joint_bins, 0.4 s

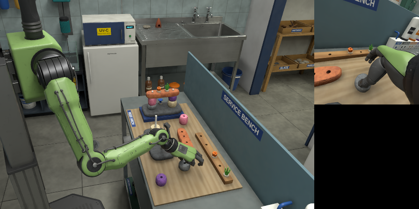R joints 2 31 96 -57 71, 541 -400 924, 39 11 -92, 57 -81 15, 70, tips 15 4 125, 24 89 125, 6 89 125, -10 40 66. Torso joints 821. Base. Camera -60 -1029 1767, 46 71 -54, 85 -52 4

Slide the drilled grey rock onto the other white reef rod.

118 129 141 126 129 188 128 128 128 128 128 128 128 128 128 128 128 128 128 128 128 128
